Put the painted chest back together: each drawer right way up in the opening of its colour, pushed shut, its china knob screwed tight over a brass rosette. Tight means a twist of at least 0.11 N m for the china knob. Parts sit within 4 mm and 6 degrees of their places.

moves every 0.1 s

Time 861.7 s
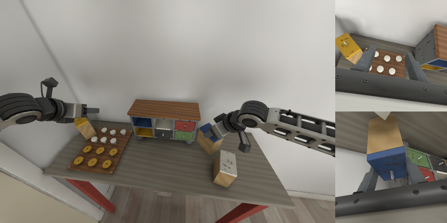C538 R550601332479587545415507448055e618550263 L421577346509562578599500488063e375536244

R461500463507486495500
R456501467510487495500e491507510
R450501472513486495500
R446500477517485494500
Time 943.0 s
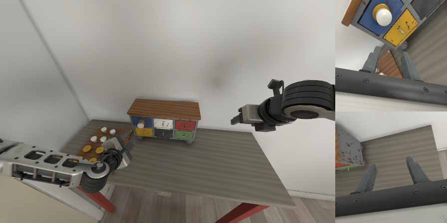C538 R574578326507583556599500489062e624515250 L460608332512543589546578457044e391552281

L480516496473488480500
L480514494473485482500
L480511491473483483506
L480509488473482485500
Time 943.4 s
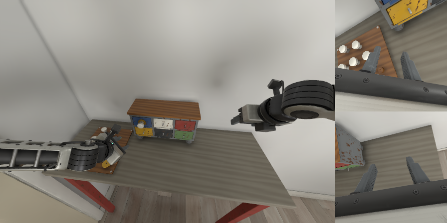C538 R574578326507583556599500489062e624515250 L453612330510569572571546446044e384544273

L480508487473480487500
L480506485473478489500
L481505483473477490500
L480504481473476493500
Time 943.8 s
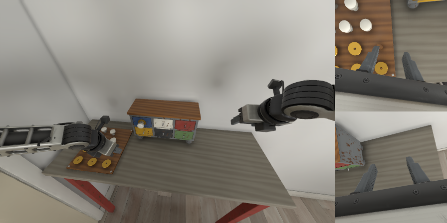C538 R574578326507583556599500489062e624515250 L444615324506590542591512461050e381540268

L480504480474475495500
L481505481475476498500
L483507482477478499500
L489509488484484500500
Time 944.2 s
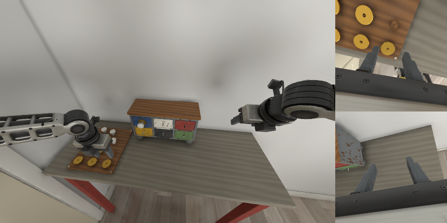C538 R574578326507583556599500489062e624515250 L436617316501600508600499494050e382539269

L494511493491491501500
L497508496496496501500
hold
hold
hold
